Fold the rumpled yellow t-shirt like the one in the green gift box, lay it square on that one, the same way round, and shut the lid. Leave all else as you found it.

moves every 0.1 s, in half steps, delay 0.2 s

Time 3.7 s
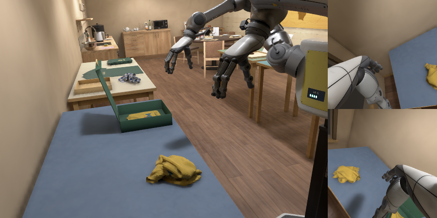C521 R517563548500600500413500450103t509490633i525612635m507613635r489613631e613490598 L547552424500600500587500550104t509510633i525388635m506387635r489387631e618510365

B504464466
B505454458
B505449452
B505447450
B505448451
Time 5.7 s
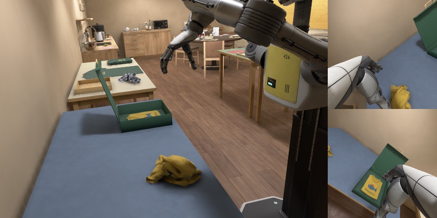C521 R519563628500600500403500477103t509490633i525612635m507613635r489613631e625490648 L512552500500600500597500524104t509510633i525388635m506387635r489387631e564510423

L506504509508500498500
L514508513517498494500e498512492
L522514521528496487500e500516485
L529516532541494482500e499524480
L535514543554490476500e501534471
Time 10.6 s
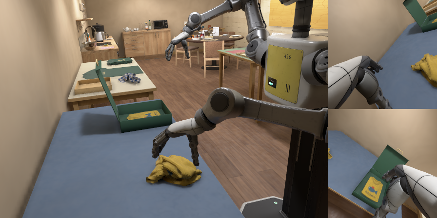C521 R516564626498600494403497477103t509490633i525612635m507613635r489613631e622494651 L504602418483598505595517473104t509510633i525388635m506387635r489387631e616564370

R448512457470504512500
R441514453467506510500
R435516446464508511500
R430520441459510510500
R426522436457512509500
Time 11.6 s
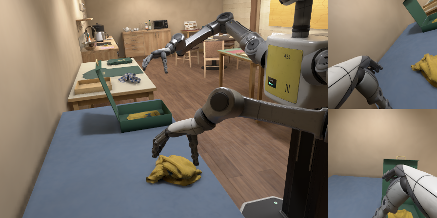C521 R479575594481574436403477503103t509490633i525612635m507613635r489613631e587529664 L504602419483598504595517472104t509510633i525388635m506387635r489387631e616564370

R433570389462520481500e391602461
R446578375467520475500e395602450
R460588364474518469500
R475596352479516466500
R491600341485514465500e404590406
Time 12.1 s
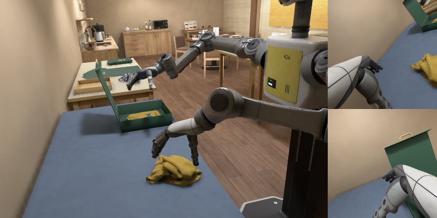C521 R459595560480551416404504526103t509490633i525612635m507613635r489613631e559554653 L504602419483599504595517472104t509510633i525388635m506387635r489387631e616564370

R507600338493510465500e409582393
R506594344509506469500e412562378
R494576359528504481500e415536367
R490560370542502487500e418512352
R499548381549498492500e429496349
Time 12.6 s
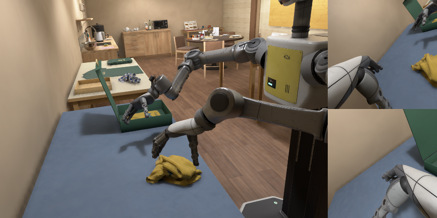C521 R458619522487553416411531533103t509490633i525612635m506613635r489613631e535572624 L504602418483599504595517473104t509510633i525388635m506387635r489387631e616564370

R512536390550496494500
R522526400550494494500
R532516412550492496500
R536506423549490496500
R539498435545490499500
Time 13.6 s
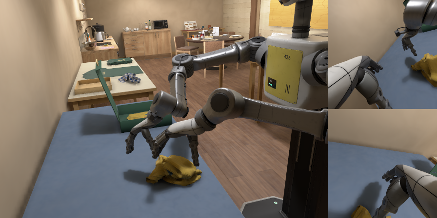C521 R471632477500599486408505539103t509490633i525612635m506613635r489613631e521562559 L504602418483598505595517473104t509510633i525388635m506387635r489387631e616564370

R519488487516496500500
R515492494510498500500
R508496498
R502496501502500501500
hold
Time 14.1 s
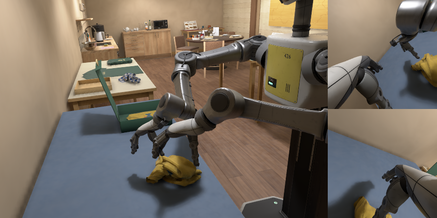C521 R476630474500600500407500536103t509490633i525612635m506613635r489613631e523558550 L504602418483598505595517473104t509510633i525388635m506387635r489387631e616563370

R502498501500500500500
hold
Rt500503501i500497501m500497500r500497500
R503500503t501506501i500494501m500493500r500493500
R503502503t501509500i500491500m500490500r500490500
R503504503t502510500i500490500m500489500r500489500
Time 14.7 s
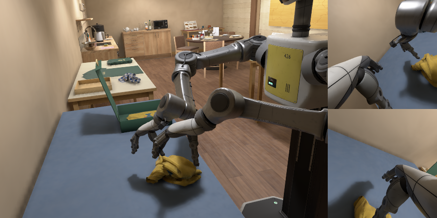C521 R476630474500600500407500536101t509493634i525609636m506610635r489610631e523558549 L504602418483598505595517473104t509510633i525388635m506387635r489387631e616563370

R502504501t502509500i500491499m500489500r500490500
R502506501t502510500i500491500m500489500r500490500
R503508503t502510500i500490500m500489500r500489500
R503510503500502500500t502510500i500489500m500489500r500489500
R503510503t502510500i500489500m500489500r500489500
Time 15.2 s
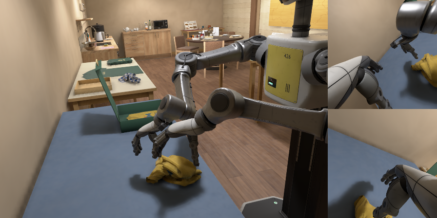C521 R476632473500600500407500536072t511506634i525595635m506594635r489595631e523560549 L504602418483598505595517473104t509510633i525388635m506387635r489387631e616563370

R502512501t501509500i500496500m500495500r500495500
R503516503t500503500i500496500m500496500r500496500
R505520503498502500500t500503500i500497500
R505522503t500504500i500495500m500497500
R505524503500502500500t500499500i500499500m500499500
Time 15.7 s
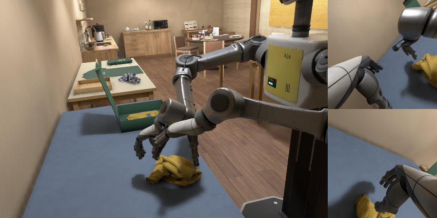C521 R476637473500600500407500538048t513518634i525583636m506582635r489583631e524563548 L504602418483598505595517473104t509510633i525388635m506387635r489387631e616563370

R505528503t500501500
R504530501500502500500i500501500m500501500e507518486
R504528501t500501500
R504526501498502500500
R505526503
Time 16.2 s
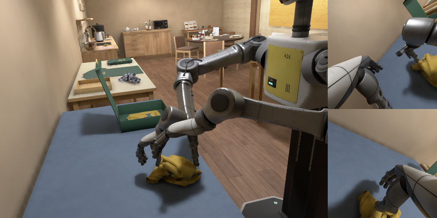C521 R477644473500600500408500539046t514520634i525582636m506581635r489583631e525568546 L504603418483598505595517473104t509510633i525388635m506387635r489387631e616564370

R505526503500502500500
R505522503
R504518501
R502514501
R503508503
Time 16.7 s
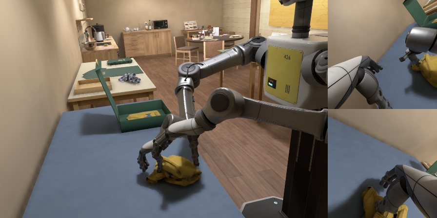C521 R478651473501600500409501540046t514520634i525582636m506582635r489583631e527572545 L504602418483598505595517473104t509510633i525388635m506387635r489387631e616564370

R503504503500502500500
hold
hold
hold
hold
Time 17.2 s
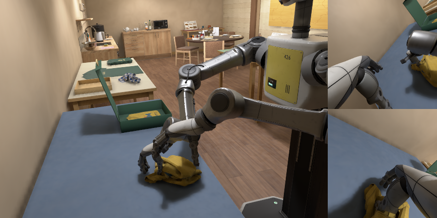C521 R478653473501600500409501541045t514520634i525582636m506582635r489583631e527574544 L504602418483598505595517473104t509510633i525388635m506387635r489387631e616564370

hold
R503496505t500499500
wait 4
R503500503
R503502503
R501502504
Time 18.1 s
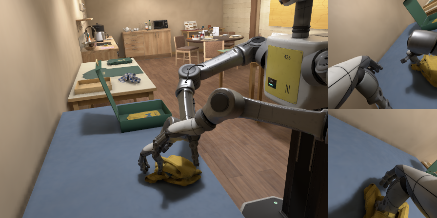C521 R478653474501600500409501541046t514520634i525582636m506582635r489583631e527573545 L504602418483598505595517473104t509510633i525388635m506387635r489387631e616564370

R500502502
R502502501
hold
R503502503
hold
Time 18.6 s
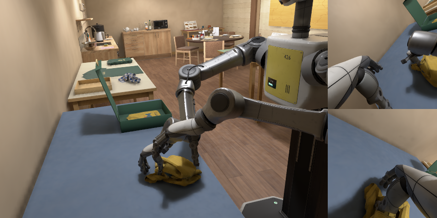C521 R478654474501600500409501541046t514520634i525582636m506582635r489583631e527574545 L504602418483598505595517473104t509510633i525388635m506387635r489387631e616564370

R500500502
R500500502
hold
R503502503
Rt500500501
hold
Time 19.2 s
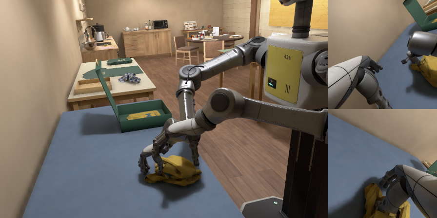C521 R478655474501600500409501541046t514520634i525582636m506582635r489583631e527574545 L504602418483598505595517473104t509510633i525388635m506387635r489387631e616564370

R500502502
hold
hold
hold
hold
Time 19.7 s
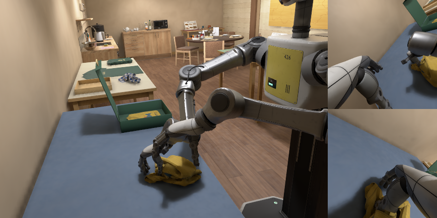C521 R478655474501600500409501541046t514520634i525582636m506582635r489583631e527575545 L504602418483598505595517473104t509510633i525388635m506387635r489387631e616564370

Rt500500499
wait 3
Rt500502500i500497500m500497500r500497500
Rt501504500i500495500m500495500r500495500
Ri500495500m500495500r500495500
Rt501504500i500495500m500495500r500495500
Rt501504500i500495500m500495500r500495500
Ri500494500m500495500r500495500
Rt501504500i500494500m500495500r500495500
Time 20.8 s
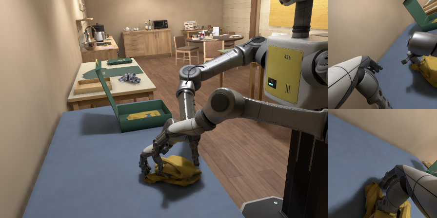C521 R478655474501600500409501541038t514522634i525576636m506576635r489576631e527575545 L505602418483598505595517473104t509510633i525388635m506387635r489387631e616564370

Rt501505500i500494500m500495500r500495500
R501502504i500494500m500495500r500495500
Rt501505500i500494500m500495500r500495500
R501504504t501506500i500494500m500495500r500495500
Ri500494500m500495500r500495500
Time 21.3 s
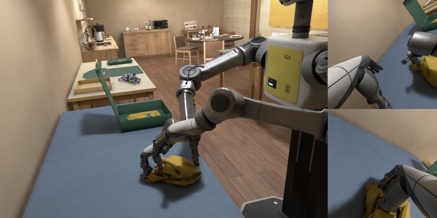C521 R478655474501600500409501541026t514524634i525566636m506567635r489568631e527575545 L505602418483598505595517473104t509510633i525388635m506387635r489387631e616564370

Rt501507500i500494500m500495500r500495500
R501502504t500502500i500493500m500495500r500495500
Ri500493500m500495500r500495500
Ri500493499m500494500r500495500
Ri500494498m500494499r500495500
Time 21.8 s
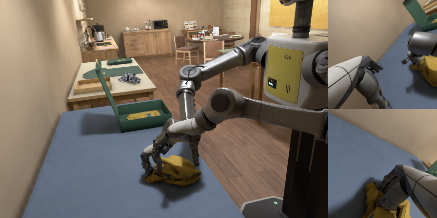C521 R478655474501600500409501541016t515527635i525558636m506560636r489561631e527575545 L505602418483598505595517473104t509510633i525388635m506387635r489387631e616564370

Rm500494500r500495500
Rt501507499m500499499r500494500
Rt503525493i497490496m500496497
Rt505541485i494481491m499491494
R500504502t506546478i493477487m499488493
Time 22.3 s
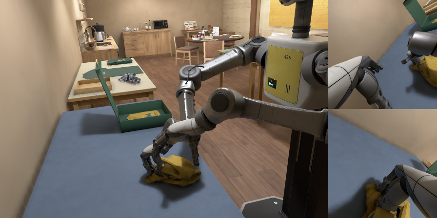C521 R478655474501600500409501541006t515530634i525551634m506554635r489552632e527575545 L504602418483598505595517473104t509510633i525388635m506387635r489387631e616564370

Rt505542479i492477487m499487494
Rt506542479
R501502504t506542478m499486493
Rt506543478m498485493
Rt506543477
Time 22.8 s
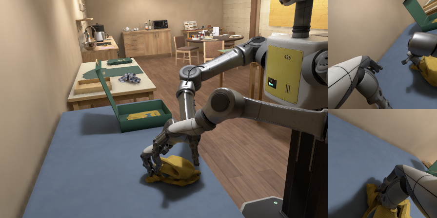C521 R478655474501600500409501541000t516536633i525551635m507553635r489551632e527575544 L505602418483598505595517473104t509510633i525388635m506387635r489387631e616564370

Rt506544477m498485492
R501504504t506544477
Rt506544477
Rt506544477
Rt506544477
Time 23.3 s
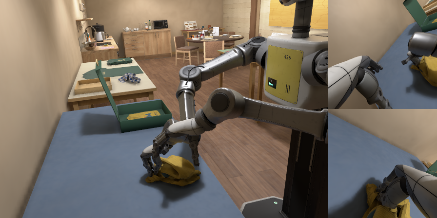C521 R478655474501600500409501541000t516536633i525551635m506553636r489551632e527575544 L504602418483598505595517473104t509510633i525388635m506387635r489387631e616564370

Rt506544477
Rt506544477
Rt506544477
R501502504t506544477
Rt506544477
Rt506544477
Rt506544477
Rt506544477
R500504502t506544477
Rt506544477
Rt506544477
Rt506544477
Rt506544477
Rt506544477
Rt506544477
Rt506544477
Rt506544477
Rt506544477
Rt506544477
Rt506544477
Rt506544477
Rt506544477
Rt506544477
Rt506544477
R501502504t506544477
R501494504t506544477
R501482504500498502500t506544477
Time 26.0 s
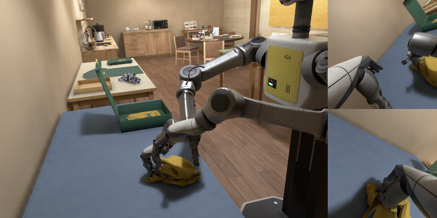C521 R478655474501600500409501541000t516536634i525551635m506553636r489551632e528575544 L505602418483598505595517473104t509510633i525388635m506387635r489387631e616564370

R499466502t506544477
R499452502499498502500t506544477
R501442504499496502500t506544477
R501434506500492502500t506544477e487456516
R500432506500488502500t506543476
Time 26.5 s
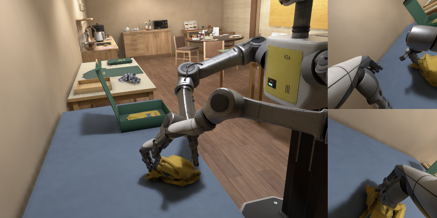C521 R478646474499600499408499539000t516537634i526551635m506553636r489551632e525570548 L504602418483598505595517473104t509510633i525388635m506387635r489387631e616564370

R500432508500488502500t506543476
R500432510501488504500t506543476
R501432512503486503500t506543476
R503432512502486501500t506543476e492454518
R500432510500486502500t506543477
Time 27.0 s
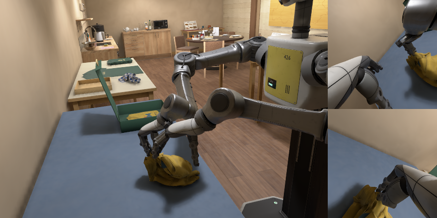C521 R477626476496600501404496527000t516537634i526551635m506553636r489551632e522558555 L504602418483598505595517473104t509510633i525388635m506387635r489387631e616564370

R501434512500488502500t506543477
R501434512500488502500t506543477
R501434512500486502500t506543476
R500432515500486502500t506543476e499456521
R500432515500488502500t506543477
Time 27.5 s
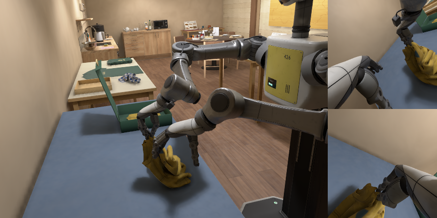C521 R477610478494600500401494516000t516537634i526551635m506553636r489551632e520546562 L504602418483598505595517473104t509510633i525388635m506387635r489387631e616564370

R501432514501488504500t506543477
R501432514501486504500t506543477
R501432514500486502500t506543477
R501432512499486504500t506543477e504462526
R503432512498486507500t506543477e506460523
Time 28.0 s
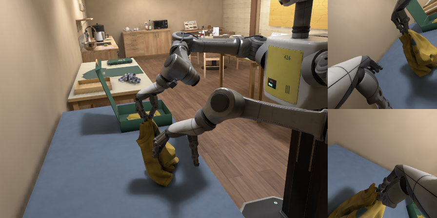C521 R477592481491600500400491503000t516538634i526551635m506553636r489551632e520535570 L504602418483598505595517473104t509510633i525388635m506387635r489387631e616564370

R505434513498486507500t506543477
R506434515498486507500t506543477
R506434515498484507500t506543477
R506432515500484506500t506543477
R506432515500486506500t506543477
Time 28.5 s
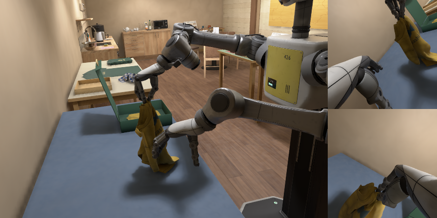C521 R477574484484599497402484489000t517538634i526551635m506553636r489551632e522526578 L504602418483598505595517473104t509510633i525388635m506387635r489387631e616564370

R507432513498486507500t506542477e511470526
R510434514498484507500t506542477e511470528
R508434516498484507500t506542477e512474530
R508432516498486509500t506542477
R510434516498486509500t506542477
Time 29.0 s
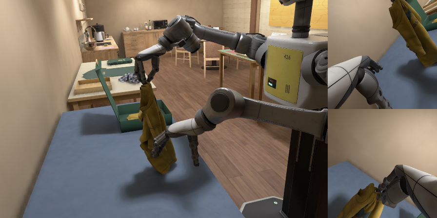C521 R478556487478597493406477476000t517538633i526551635m506553636r489551632e526517587 L504602418483598505595517473104t509510633i525388635m506387635r489387631e616564370

R510434516498484507500t506542477
R510434516498484507500t506542477
R511434518498486507500t506542477
R511436518498486507500t506542477e516476525
R512440514498486507500t506542477
